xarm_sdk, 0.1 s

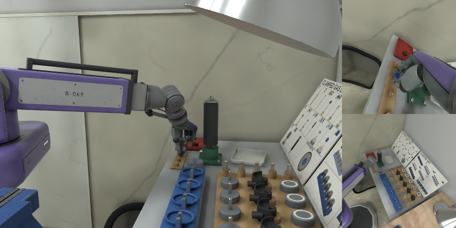R 555 304 26, 0 0 -100, 49 87 0, 10, tips 15 35 122, 24 60 122, 5 60 122, -9 30 73, -16 31 63. Camera 409 -803 392, 10 97 -21, 99 -10 -1
arm.set_servo_cartesian([554.7, 304.4, 25.8, -179.9, 0.0, 150.4])
arm.set_gripper_position(96)
arm.move_thumb(15.1, 34.7, 121.6)
arm.move_index(23.5, 60.3, 122.4)
arm.move_middle(5.3, 60.0, 122.4)
arm.move_ring(-8.6, 30.0, 72.7)
arm.move_little(-16.5, 30.9, 63.3)

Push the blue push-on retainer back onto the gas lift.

arm.set_gripper_position(0)
arm.move_thumb(17.1, 49.8, 115.6)
arm.move_index(22.4, 53.0, 120.9)
arm.move_middle(5.3, 52.7, 119.3)
arm.move_ring(-8.6, 29.0, 68.8)
arm.move_little(-16.0, 30.3, 59.4)
